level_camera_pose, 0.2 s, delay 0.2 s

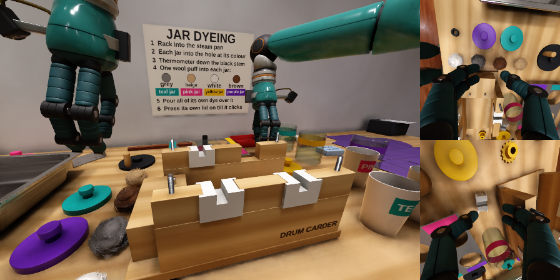R 136 121 374, -2 96 -28, -1 -28 -96, 41, tips 0 -30 146, 12 29 146, -12 29 146. L -159 56 205, -16 99 2, -23 -6 97, 36, tips 0 27 145, 12 -26 146, -12 -26 147. Base. Head -12 17. Camera 1080, 0 30 96, 100 0 0
R534530344498596472499472404041t500500500i500500500m500500500 L460514301484599502477494597036t500500500i500500500m500500500 B500500500 E500500

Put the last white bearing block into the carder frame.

R534541344498596473498472404042i500500501m500500501 L460514301484599502477494597037
